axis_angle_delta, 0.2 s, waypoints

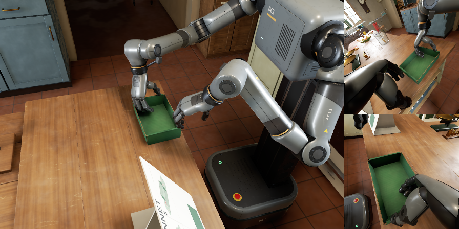R 553 -77 47, -52 -5 -85, 63 65 -42, 58, tips 17 5 123, 27 80 125, 6 80 125, -15 77 121. L 469 146 152, -16 -16 -97, -95 30 11, 55, tips 17 -11 123, 27 -83 125, 6 -83 124, -16 -83 121. Base. Camera 733 749 799, -22 -68 -70, -96 27 3

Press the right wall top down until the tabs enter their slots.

right position: -0.1 -0.2 -1.4; rotation: 0.93 0.15 -0.34 0.8; gripper: 4.2; thumb: 0.0 1.2 0.0; index: 0.0 -0.4 0.0; middle: 0.0 -0.1 0.0; ring: 0.0 -0.3 0.0
left position: 0.3 0.0 -0.1; rotation: 0.06 1.00 0.00 0.2; gripper: 5.6; thumb: 0.0 0.0 0.0; index: 0.0 0.0 0.0; middle: 0.0 0.0 0.0; ring: 0.0 0.0 0.0
base: 0.0 0.0 0.0
